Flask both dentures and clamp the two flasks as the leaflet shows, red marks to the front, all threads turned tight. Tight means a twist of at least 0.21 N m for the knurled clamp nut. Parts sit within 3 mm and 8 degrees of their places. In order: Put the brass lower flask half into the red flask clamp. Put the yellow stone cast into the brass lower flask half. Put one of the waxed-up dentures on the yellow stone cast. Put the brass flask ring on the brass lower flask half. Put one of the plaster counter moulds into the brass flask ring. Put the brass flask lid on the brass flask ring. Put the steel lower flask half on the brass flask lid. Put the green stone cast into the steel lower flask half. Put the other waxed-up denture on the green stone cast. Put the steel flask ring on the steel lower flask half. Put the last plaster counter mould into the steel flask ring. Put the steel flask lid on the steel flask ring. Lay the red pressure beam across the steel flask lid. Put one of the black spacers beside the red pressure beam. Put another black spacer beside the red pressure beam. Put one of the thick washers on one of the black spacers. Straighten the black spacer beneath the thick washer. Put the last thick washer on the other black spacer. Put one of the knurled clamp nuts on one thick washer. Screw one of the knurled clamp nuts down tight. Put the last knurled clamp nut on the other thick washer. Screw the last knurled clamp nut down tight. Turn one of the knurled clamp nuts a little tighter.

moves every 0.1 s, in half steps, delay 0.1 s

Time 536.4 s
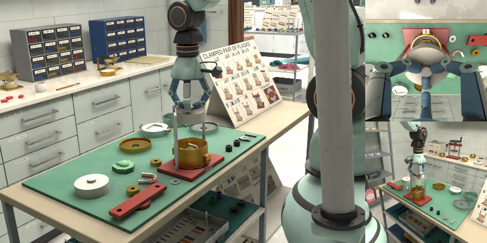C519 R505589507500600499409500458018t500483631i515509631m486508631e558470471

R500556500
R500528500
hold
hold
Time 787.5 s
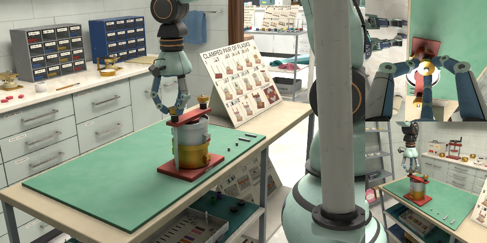C519 R496577494500600499447501585027t500478645i521507645m485513645e562468465

R498498499502512501500i470492483m519479485
R498498499502510501500
R500498500500510500500i469493483m518478485
R499498502500510500500
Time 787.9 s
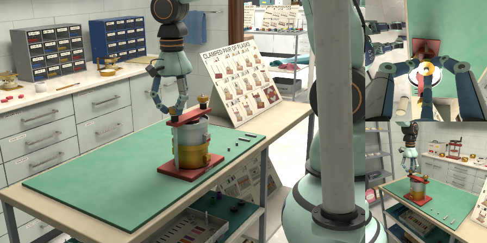C519 R496577494500600499453501589027t500478645i521508645m485513645e562468465

R497498501500510500500
R500498500500508500500i469493483m518477485
R500498500500508500500
R500498500500510500500
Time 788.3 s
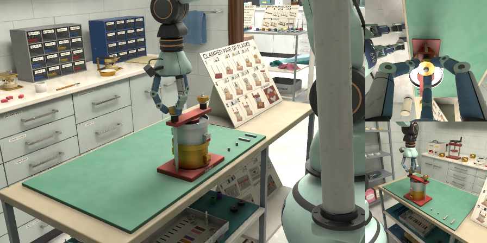C519 R495577494500600499458501591027t500478645i520508645m484512645e562468465

R500498500500510500500
R500498500500510500500t501520490i469494483m518476484
R500498500500510500500
R500498500500516500500
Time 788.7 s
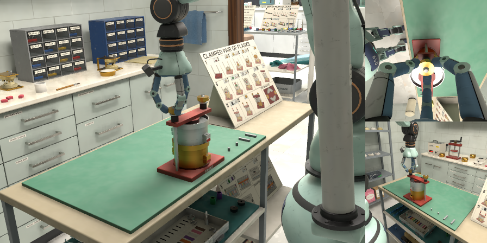C519 R495577494500600499464501593027t500478645i519509645m483512645e562468465

R500498500500522500500
R500500500500524500500
R500500500500524500500
R500498500500526500500
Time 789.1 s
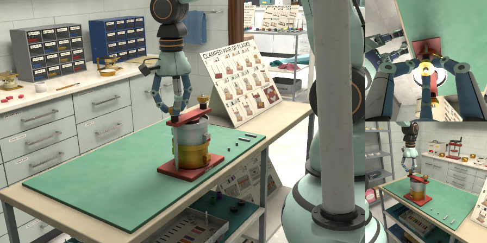C519 R495577494500600499479501598027t500478645i519510645m482511645e562468465

R500498500500526500500
R500498500500524500500
R500500500500496500500
hold
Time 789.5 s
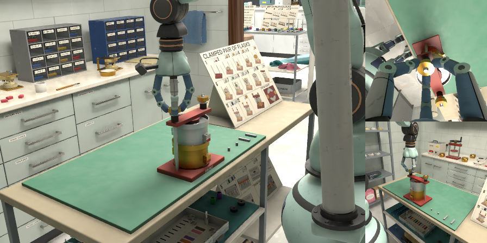C519 R495577494500600499488501599027t500478645i518511645m481510645e562468465

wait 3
Rt500515493i481492490m517487490
Rt500504499i494498498m505495498
Rt500499500i501501500m499500500
Rt500497500i502502500m497501500
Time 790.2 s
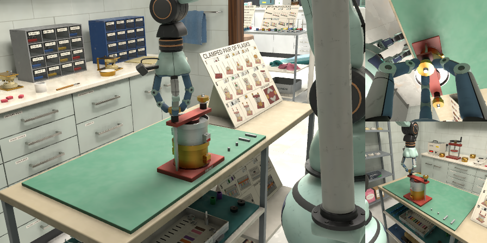C519 R495577494500600499485501599028t500477646i518511646m480510646e562468465

Rt500495500i504504500m495502500
Rt500491500i508505500m492505500
Ri508504501m494505501
Rt500496501
